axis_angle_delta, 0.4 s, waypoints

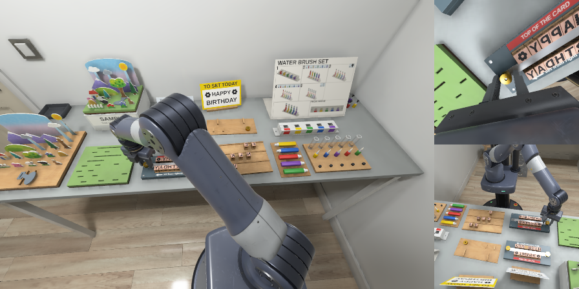R 442 421 41, 0 0 -100, -32 -95 0, 31. Base. Camera 16 150 685, 62 -5 -78, -7 -100 0

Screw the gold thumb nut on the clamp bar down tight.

position: 0.0 0.0 0.0; rotation: 0.01 0.00 1.00 34.4
